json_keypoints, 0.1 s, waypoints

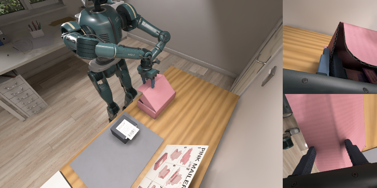R 469 -28 1001, 14 0 -99, 99 -1 14, 64. L 492 113 934, 100 1 -5, 1 -100 1, 5. Base. Camera 853 -514 1621, -44 48 -76, 74 67 -1
{"right": {"points": [452.3, -28.4, 1119.5, 427.6, -28.1, 994.8, 510.7, -28.7, 1006.6]}, "left": {"points": [372.6, 111.7, 939.3, 492.6, 100.7, 933.9, 492.2, 125.8, 933.6]}, "base": [0.0, 0.0, 0.000]}

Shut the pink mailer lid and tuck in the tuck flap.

{"right": {"points": [451.7, -29.4, 1119.5, 427.6, -28.0, 994.6, 510.6, -29.0, 1006.8]}, "left": {"points": [357.8, 110.5, 941.2, 477.9, 95.1, 935.4, 477.3, 129.5, 935.0]}, "base": [0.1, -0.1, 0.000]}
